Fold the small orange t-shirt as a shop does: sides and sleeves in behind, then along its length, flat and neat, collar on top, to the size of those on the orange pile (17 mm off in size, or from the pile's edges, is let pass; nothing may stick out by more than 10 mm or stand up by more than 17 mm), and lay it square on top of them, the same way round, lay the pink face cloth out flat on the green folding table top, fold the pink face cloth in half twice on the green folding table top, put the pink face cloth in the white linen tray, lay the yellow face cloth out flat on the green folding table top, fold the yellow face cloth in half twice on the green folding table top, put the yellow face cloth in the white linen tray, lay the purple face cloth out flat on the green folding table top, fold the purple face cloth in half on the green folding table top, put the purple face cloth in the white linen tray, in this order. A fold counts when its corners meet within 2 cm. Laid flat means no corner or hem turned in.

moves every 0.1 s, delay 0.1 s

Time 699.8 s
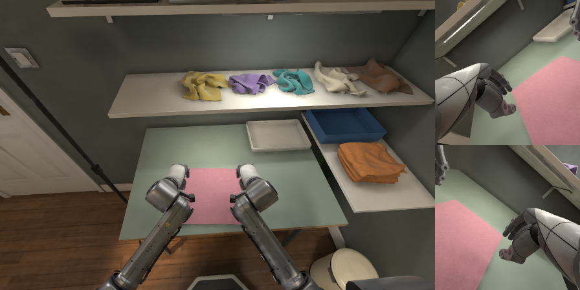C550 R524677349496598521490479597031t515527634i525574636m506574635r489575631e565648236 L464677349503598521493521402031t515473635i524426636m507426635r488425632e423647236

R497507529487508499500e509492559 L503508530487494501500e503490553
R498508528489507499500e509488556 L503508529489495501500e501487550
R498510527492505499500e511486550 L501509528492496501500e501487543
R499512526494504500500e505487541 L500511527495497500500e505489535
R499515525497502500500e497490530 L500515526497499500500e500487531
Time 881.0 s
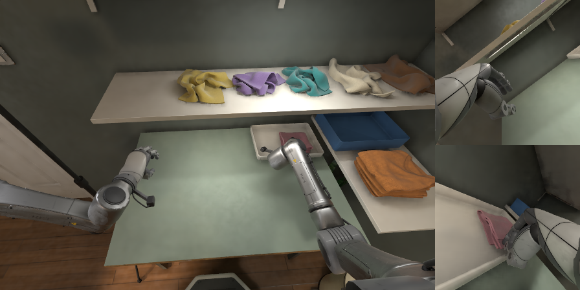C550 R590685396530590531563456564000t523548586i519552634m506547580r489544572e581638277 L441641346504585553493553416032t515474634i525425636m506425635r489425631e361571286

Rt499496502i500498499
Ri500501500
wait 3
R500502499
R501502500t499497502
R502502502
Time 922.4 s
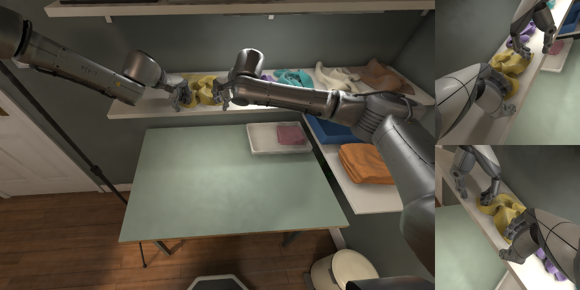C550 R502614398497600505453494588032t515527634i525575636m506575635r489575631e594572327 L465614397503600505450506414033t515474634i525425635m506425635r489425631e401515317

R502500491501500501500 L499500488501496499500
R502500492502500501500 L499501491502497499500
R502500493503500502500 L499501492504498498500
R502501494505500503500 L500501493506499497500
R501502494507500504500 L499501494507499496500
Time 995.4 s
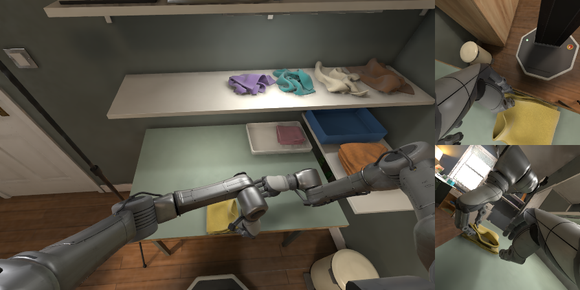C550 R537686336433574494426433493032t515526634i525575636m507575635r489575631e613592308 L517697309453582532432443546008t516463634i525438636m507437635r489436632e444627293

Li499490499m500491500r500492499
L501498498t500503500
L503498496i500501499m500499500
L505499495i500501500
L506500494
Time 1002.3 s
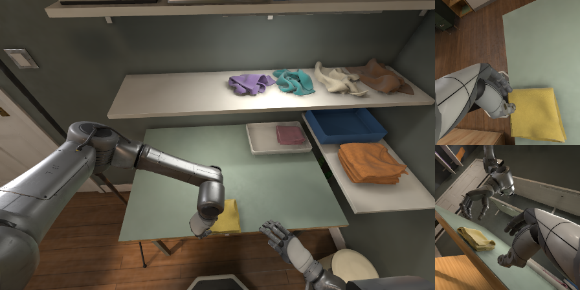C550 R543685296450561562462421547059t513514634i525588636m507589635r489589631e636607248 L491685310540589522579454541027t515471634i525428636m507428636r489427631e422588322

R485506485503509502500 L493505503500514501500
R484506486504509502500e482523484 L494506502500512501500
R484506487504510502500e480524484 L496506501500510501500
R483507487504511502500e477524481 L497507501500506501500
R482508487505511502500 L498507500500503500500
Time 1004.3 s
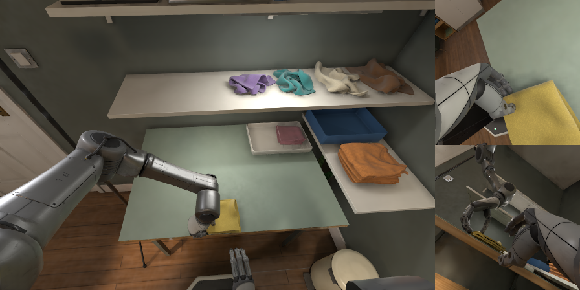C550 R514700282487538592495407537059t513514634i525588636m507589635r489589631e585643221 L489700312543589511587455521027t515471634i525428636m507428636r489427631e425594320

L502500499502500491500t501495500i500505500
L502500499503500489500t501494500i500506500m500506500r500505500
L500500499502500490500t501494500i500506500m500506500r500505500
L500500499502500491500t501495500i500506500m500506500r500505500
L501500499502500494500t501494499i500507499m500506499r500505500
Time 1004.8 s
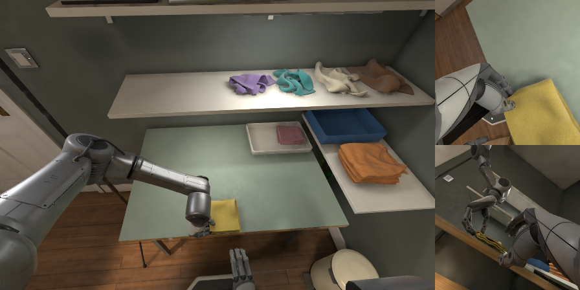C550 R514700282487538592495407537059t513514634i525588636m507589635r489589631e585643222 L490700312557581514579441519012t516465635i525436636m507437636r489435631e418595318

L501500499501500497500t501493499i500507499m500506499r500505500
L501499499500500498500i500507500m500506500r500505500
Lt500498500i500506500m500506500r500505500
Li499508498m500507499r500505500
L500500499t501493498i499505498m500503498r500506500
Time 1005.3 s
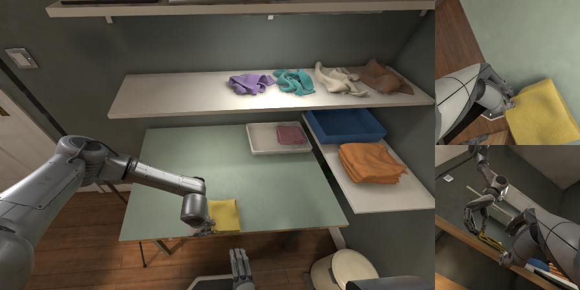C550 R514700282487538592495407537059t513514634i525588636m507589635r489589631e585643222 L491700312561578515575437518005t516465636i526443636m507443637r489443631e414595317

Lt502487497i498507498m499504498r500505500
Lt502483495i498508497m499505497
Lt502482495i498510497
Lt502483495
Lt502483495
L500499499t502483495
L500498498t502483495
L499497497t502483495
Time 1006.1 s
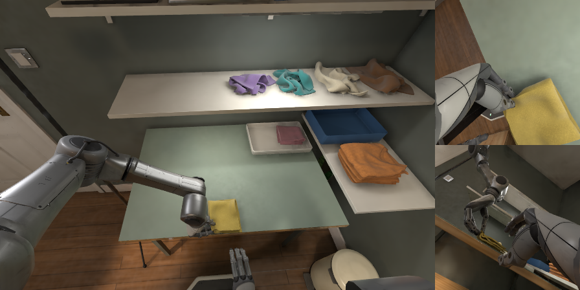C550 R514700282487538592495407537059t513514634i525588636m507589635r489589631e585643221 L491700312561578515575437518003t516464635i526445636m507443636r489448632e414595317

L497498496t502483495e500497502
L496499495t502483495
L496499493t502483495
L495500492t502483495
L495500492t502483495
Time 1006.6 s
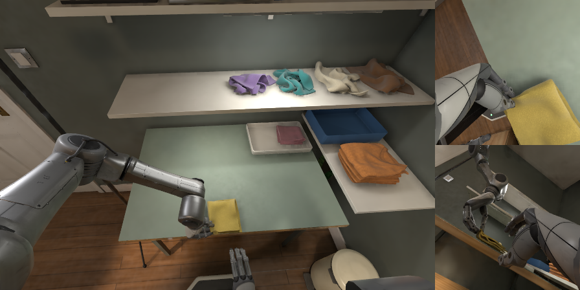C550 R514700282487538592495407537059t513514634i525588636m507589635r489589631e585643221 L489699310561578515575437518003t516464635i526445636m507443636r489448632e413594317

L495499492t502483495
L495499491t502483495
L495500491t502483495
L495500492t502483495
L495499492t502483495
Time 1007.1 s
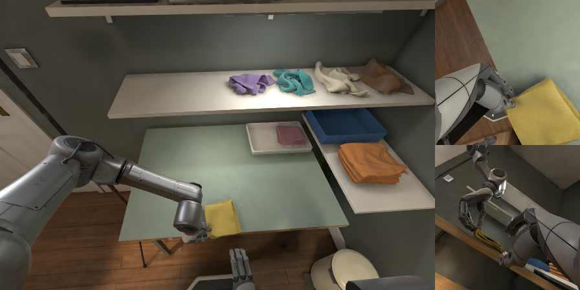C550 R514700282487538592495407537059t513514634i525588636m507589635r489589631e585643221 L487699306561578515575437518003t516464635i526445636m507443636r489448632e411595316

L496499493t502483495
L497499495t502483495
L498500496t502483495
L499500497t502483495
L499499498t502483495
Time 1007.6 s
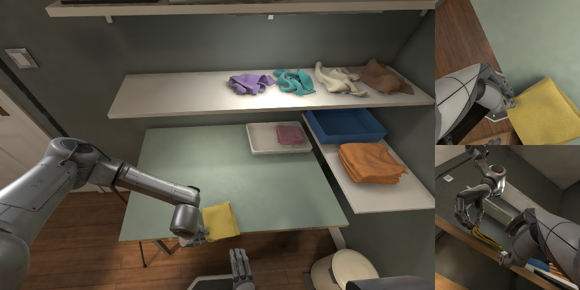C550 R514700282487538592495407537059t513514634i525588636m507589635r489589631e585643221 L485699303561578515575437518003t516464635i526445636m507443636r489448632e409595315

Lt502483495
Lt502483495
Lt502483495
Lt502485496i498506498m500504498r500499500
L499498499t500495498i499495501m500495499r500491500
L497497498t499506498i499485500m500486499r500483500
L496496498t499510499i500481500m500486499r500481500
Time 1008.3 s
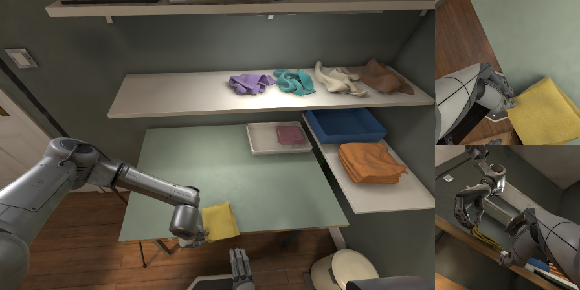C550 R514700282487538592495407537059t513514634i525588636m507589635r489589631e585643221 L484699302561578515575437518004t516464635i526445636m507443637r489446632e408595315

L496496498t498511500i500482499m500487500r500487499
L495496498t499506500i500492499m500493500r500493499
L494495498m500497500
L494494498
L495491498
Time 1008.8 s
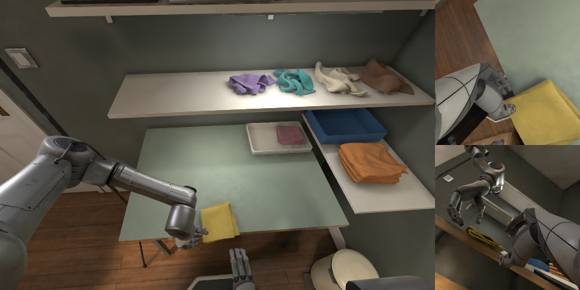C550 R514700282487538592495407537059t513514634i525588636m507589635r489589631e585643221 L482697302561578515575437518033t515474634i525425636m507425635r489425631e406593315

L496486498
L496481498
L497478498e495483506
L499482499
hold
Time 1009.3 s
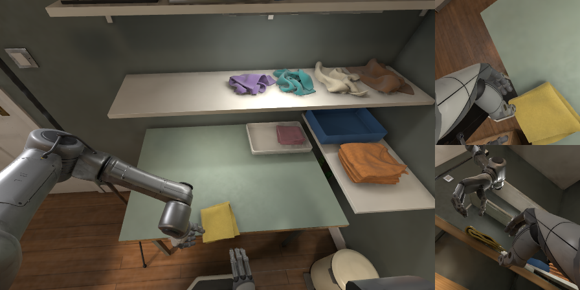C550 R514700282487538592495407537059t513514634i525588636m507589635r489589631e586643222 L479690301561578515575437518033t515474634i525425636m507425635r489425631e403587316

hold
hold
hold
R499500503501500500500t501505500i500496500m500497500r500496500
R498500507503500501500t501506500i500495500m500495500r500495500 L500499499
R498500510503500501500i500495500m500495500r500495500
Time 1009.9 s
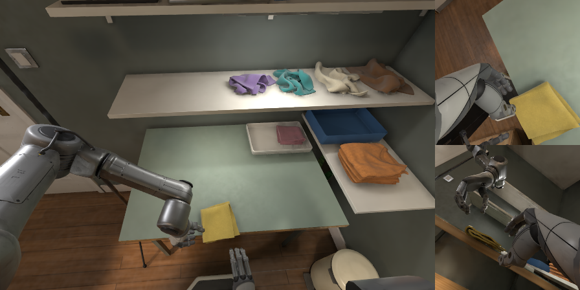C550 R514700282486537592495407537057t513515634i525587636m507588635r489588631e585643222 L479687301561578515575437518033t515474634i525425636m507425635r489425631e402586317

R497499513503500500500t500500499i500499500m500499500r500496500
R496499514503500500500t500504500i499497500m500499500
R496500514503500501500t500501500i500498500m500499500
R497500514t500502500i500497500
R496499514501500500500t500499500i500499500m500498500
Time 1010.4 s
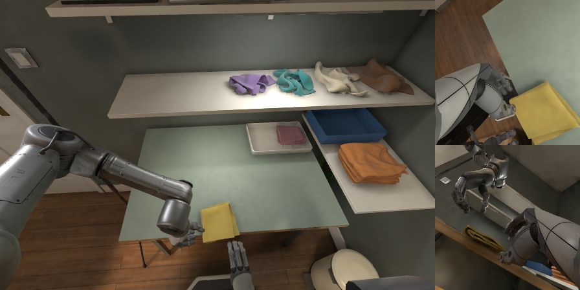C550 R512700290486531594496405531046t514521634i525582636m507583635r489582631e581645226 L479687301561578515575437518033t515474634i525425636m507425635r489425631e402586317

R496498514e498502512
R496498515i500501500e499501513
R497497514
R498496511
R499495507
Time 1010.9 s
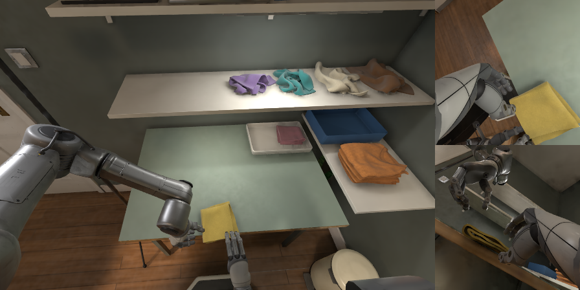C550 R510699298486531594496405530045t514520634i525581636m507582635r489582631e580646232 L479687301561578515575437518033t515474634i525425636m507425635r489425631e402586317

R500493503
R500493500
R500494499
R500494500
R500494500
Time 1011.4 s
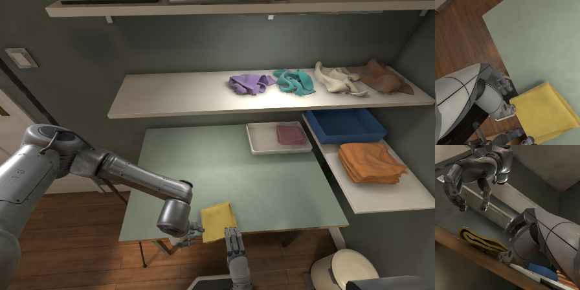C550 R510696300486531594496405531045t514520634i525581636m507582635r489582631e582645232 L479687301561578515575437518033t515474634i525425636m507425635r489425631e402586317

R501494500
R501493501
R500493502
R500495503
R500496504
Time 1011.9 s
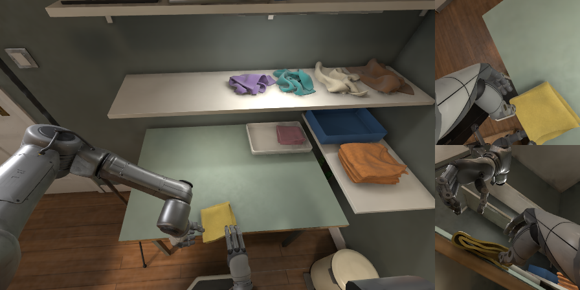C550 R510693301486531594496405531045t514520634i525581636m507582635r489582631e584645232 L479687301561578515575437518033t515474634i525425636m507425635r489425631e402586317

R500496504
R500497505
R499498505
hold
hold
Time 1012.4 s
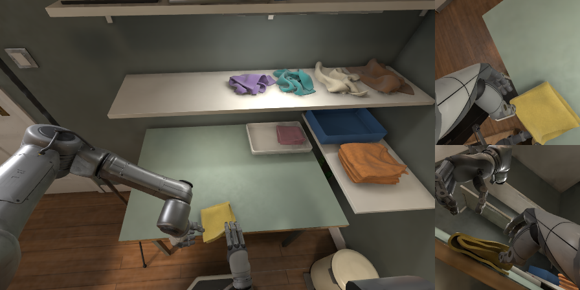C550 R510692304486531594496405530045t514520634i525581636m507582635r489582631e585645233 L479687301561578515575437518033t515474634i525425636m507425635r489425631e402586317

hold
hold
R501500499
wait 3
R501500497
R501502494e500500501
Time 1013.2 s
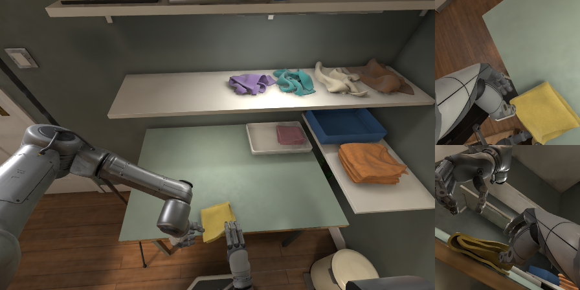C550 R510692304486531594496405530045t514520634i525581636m507582635r489582631e585645233 L479687301561578515575437518033t515474634i525425636m507425635r489425631e402586317

R500504492e498501501
R500505492
R501507491
R501508490
R500509490
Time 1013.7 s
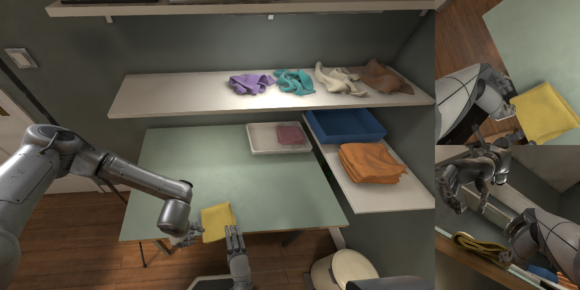C550 R510694301486531594496405530045t514520634i525581636m507582635r489582631e584645232 L479687301561578515575437518033t515474634i525425636m507425635r489425631e402586317

R500509491
R501505494
hold
R500499499
hold
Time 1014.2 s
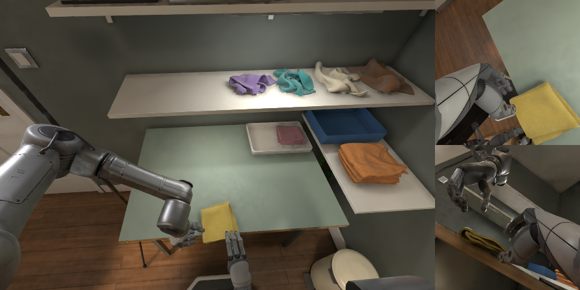C550 R510698297486531594496405530045t514520634i525581636m507582635r489582631e581645231 L479687301561578515575437518033t515474634i525425636m507425635r489425631e402586317

Rt500498500i500502500m500502500r500502500
R500499499497500499500t499495500i500505500m500505500r500505500
R500499500493500499500t499492500i500508500m500508500r500509500
R501499501489500498500t499492500i500509500m500508500r500509500
R501498501488500498500t499494500i500506500
R501498501488500499500m500503500e516494499
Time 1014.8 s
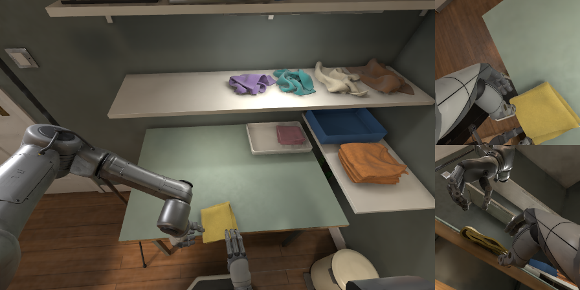C550 R510698297487538592495407537058t513514634i525588636m507588635r489589632e585644229 L479687301561578515575437518033t515474634i525425636m507425635r489425631e402586317

R500499501489500499500
R500499502491500498500
R500500502492500499500
R500500501494499499500
R500501502496499499500
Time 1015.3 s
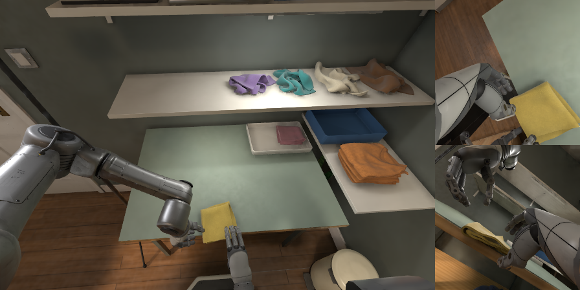C550 R510699298488556582492417556067t512509634i525592636m507592635r489593631e592642228 L479687301561578515575437518033t515474634i525425636m507425635r489425631e402586317

R500502503497500500500
R500503503
R499505503
R499507503
R500506503
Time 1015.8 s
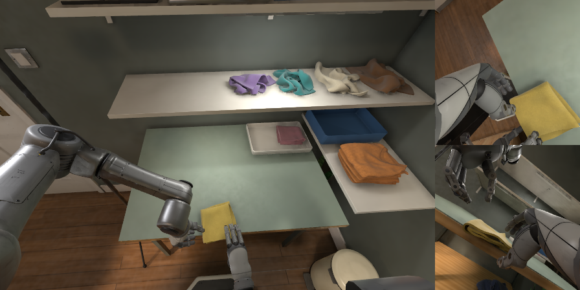C550 R510701300488561578491421561067t512509634i525592636m507592635r489593631e592642229 L479687301561578515575437518033t515474634i525425636m507425635r489425631e402586317

R501504502
R500502500
hold
R500500499
hold
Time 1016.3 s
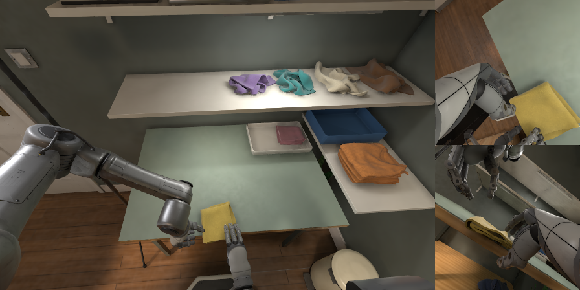C550 R510703301488561578491421561067t512509634i525592636m507592635r489593631e591643230 L479687301561578515575437518033t515474634i525425636m507425635r489425631e402586317

hold
R499501498
R498503496
R498504497
R499505498
R500504499
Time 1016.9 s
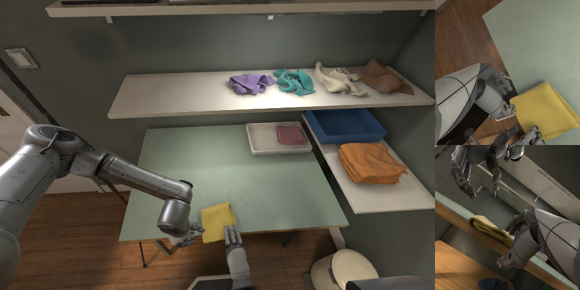C550 R510705301488561578491421561067t512509634i525592636m507592635r489593631e589643229 L479687301561578515575437518033t515474634i525425636m507425635r489425631e402586317

R500504499
hold
hold
R502500500
R503500500
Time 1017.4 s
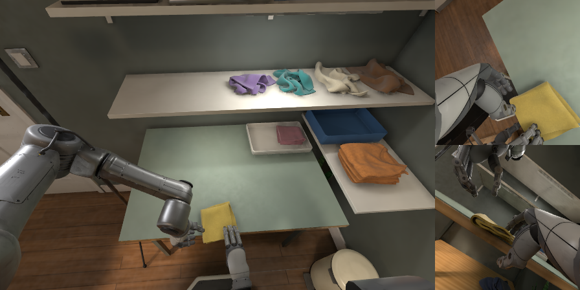C550 R510706301488561578491421561067t512509634i525592636m507592635r489593631e588643230 L479687301561578515575437518033t515474634i525425636m507425635r489425631e402586317

R504499501
R504499501
R505499501
R505499501
R504500501
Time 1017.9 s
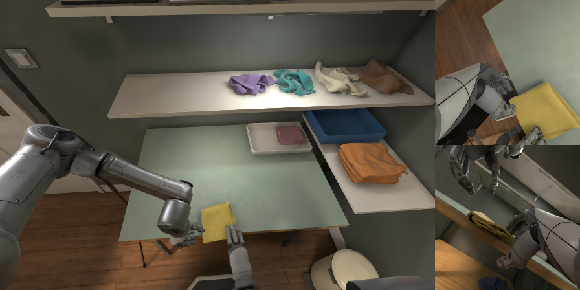C550 R512706302488561578491421561067t512509634i525592636m507592635r489593631e590643230 L479687301561578515575437518033t515474634i525425636m507425635r489425631e402586317

R504500501
R504500501
R503499501
hold
hold
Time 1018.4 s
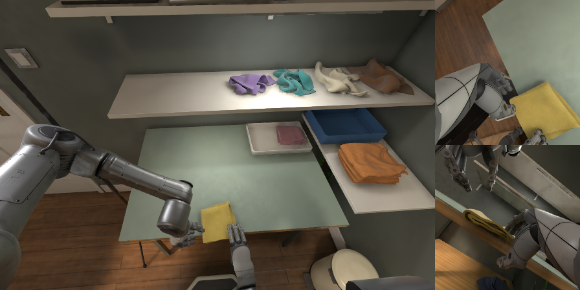C550 R514706302488561578491421561067t512509634i525592636m507592635r489593631e591642230 L479687301561578515575437518033t515474634i525425636m507425635r489425631e402586317

R500500499
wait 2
R499497499e502500504
R497495498
R493496496
R489497494
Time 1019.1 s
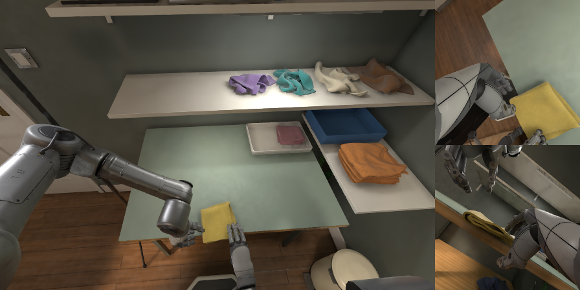C550 R513705302488561578491421561067t512509634i525592636m507592635r489593631e592642231 L479687301561578515575437518033t515474634i525425636m507425635r489425631e402586317

R491500495
R494503496
R497504498
R500504499
R501503499
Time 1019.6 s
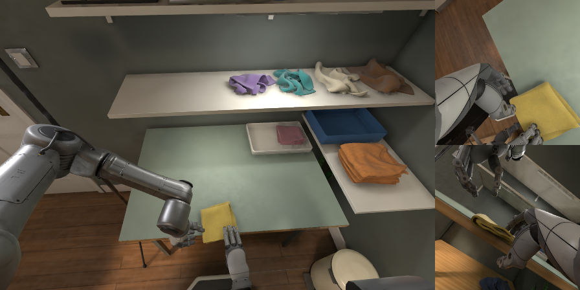C550 R509706300488561578491421561067t512509634i525592636m507592635r489593631e588643230 L479687301561578515575437518033t515474634i525425636m507425635r489425631e402586317

hold
R501500500
R503499500
R504499501
R505500501
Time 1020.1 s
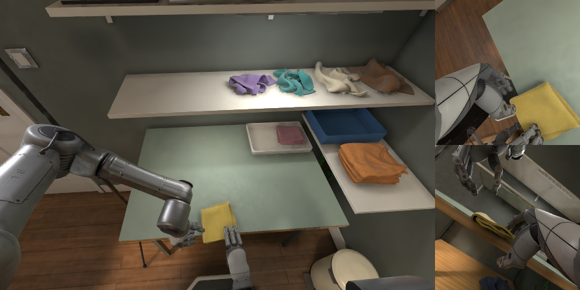C550 R510707301488561578491421561067t512509634i525592636m507592635r489593631e588643230 L479687301561578515575437518033t515474634i525425636m507425635r489425631e402586317

R505500501
R505499501
R505499502
R505500501
R504500501
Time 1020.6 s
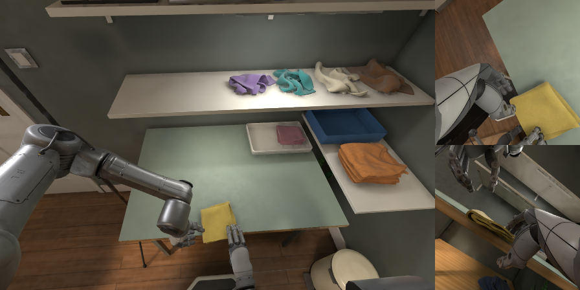C550 R513707302488561578491421561067t512509634i525593636m507592635r489593631e590643230 L479687301561578515575437518033t515474634i525425636m507425635r489425631e402586317

hold
R501499500
hold
Ri500499499
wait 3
R500497499i500500501
R500494499
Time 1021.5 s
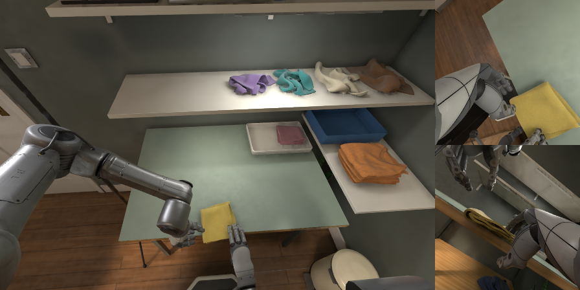C550 R514707302488561578491421561067t512509634i525592635m507592635r489593631e591642230 L479687301561578515575437518033t515474634i525425636m507425635r489425631e402586317

R499493498
R497494498
R495496497
R493498497
R492499496e495502503
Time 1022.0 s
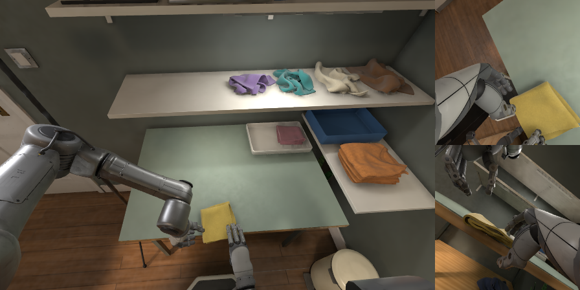C550 R512704302488561578491421561067t512509634i525592636m507592635r489593631e591642229 L479687301561578515575437518033t515474634i525425636m507425635r489425631e402586317

R492500496
R494501497
R497502498
R498504499
R499507499
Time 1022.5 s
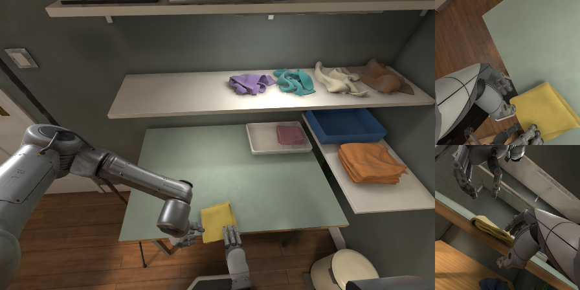C550 R509705300488561578491421561067t512509634i525592636m507592635r489593631e589643230 L479687301561578515575437518033t515474634i525425636m507425635r489425631e402586317

R500507499
R500504499
R500502500
hold
R501500500
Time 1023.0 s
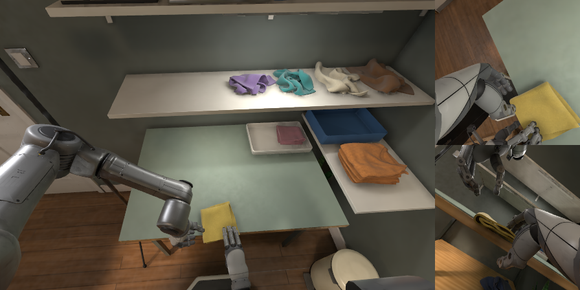C550 R509708300488561578491421561067t512509634i525592636m507593635r489593631e587644230 L479687301561578515575437518033t515474634i525425636m507425635r489425631e402586317

R503500500
R504500501i500500499
R503499501
R503499501m499499500
R504500501i500499500
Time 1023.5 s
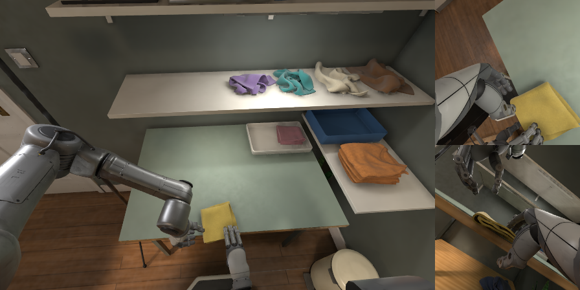C550 R510708301488561578491421561067t512509634i525593635m507593635r489593631e588644230 L479687301561578515575437518033t515474634i525425636m507425635r489425631e402586317

R504500501
R503500500
R503500500i499499501
R503499501
R503499501
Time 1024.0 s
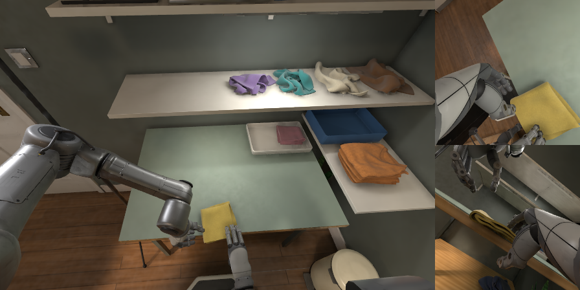C550 R512708302488561578491421561067t512509634i525593635m506593635r489593631e589643231 L479687301561578515575437518033t515474634i525425636m507425635r489425631e402586317

R503500501i500498500m500499500
R502500500
Rm501499501
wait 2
R500498500
R500496501
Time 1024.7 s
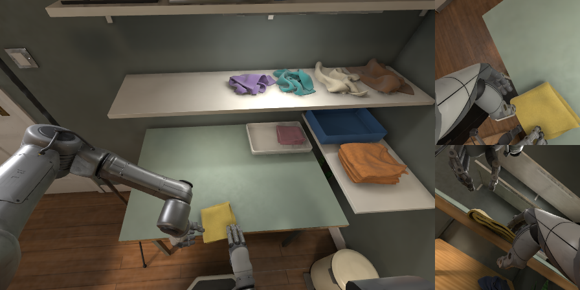C550 R513708302488561578491421561066t512509634i525592636m507592636r489593631e590643231 L479687301561578515575437518033t515474634i525425636m507425635r489425631e402586317

R499494501m500500499
R499492501
R499492502i500501500
R499492502m500501500
R500491502
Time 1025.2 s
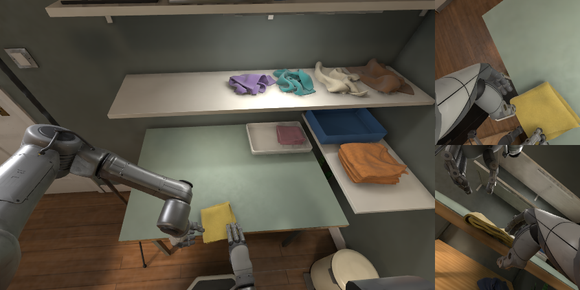C550 R512704303488561578491421561066t512509634i525591636m507591635r489593631e591642231 L479687301561578515575437518033t515474634i525425636m507425635r489425631e402586317

R500491502e505498504
R500491502
R500492502
R500492502
R500492501
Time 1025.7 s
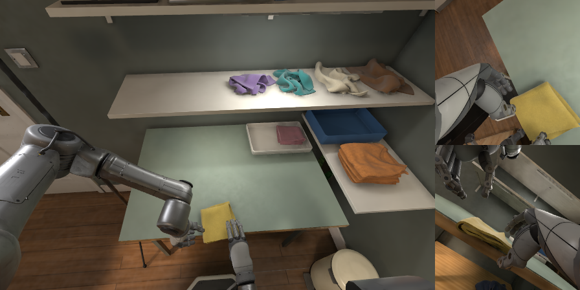C550 R512700305488561578491421561066t512509634i525592636m507592635r489593631e593642231 L479687301561578515575437518033t515474634i525425636m507425635r489425631e402586316

R500491500
R500491500
R500492500
R500494499
R500495499
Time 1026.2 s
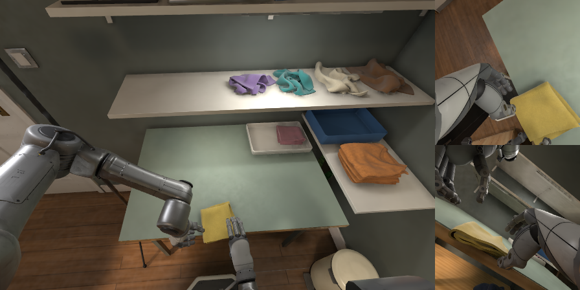C550 R512696305488561578491421561066t512509634i525592636m507592635r489593631e595641231 L479687301561578515575437518033t515474634i525425636m507425635r489425631e402586317

R500496499
hold
R500499499
R500499499
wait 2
R500498499
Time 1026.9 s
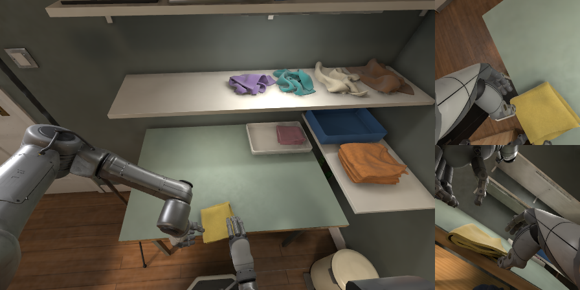C550 R512694305488561578491421561066t512509634i525592636m507592635r489593631e596640230 L479687301561578515575437518033t515474634i525425636m507425635r489425631e402586317

R500497499
R500496499
R500496499
R500496499
R500496498
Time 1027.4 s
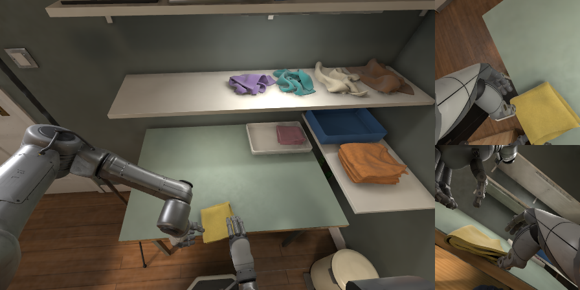C550 R512693305488561578491421561066t512509634i525592636m507592635r489593631e597640230 L479687301561578515575437518033t515474634i525425636m507425635r489425631e402586317

hold
hold
R500499500
hold
hold
hold
